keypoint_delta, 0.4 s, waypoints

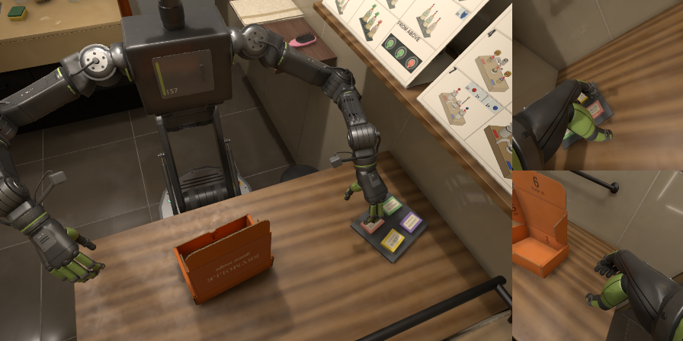R -363 741 284, 36 93 7, 54 -14 -83, 50, tips 15 14 124, 21 79 125, 4 79 125, -12 80 122, -27 81 109. L 324 822 472, -9 99 -5, -53 -1 85, 76, tips 15 -1 124, 23 -91 125, 6 -92 125, -10 -40 66, -22 -39 60. Base. Camera 1734, 2 81 59, 100 -3 0

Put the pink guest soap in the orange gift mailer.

R500500500502499497497501504t500500500i501500500m500501500r500500500l500500500 L549517497519500496522501531t500493500i500507500m501507500r500500500l500500500 B500500500
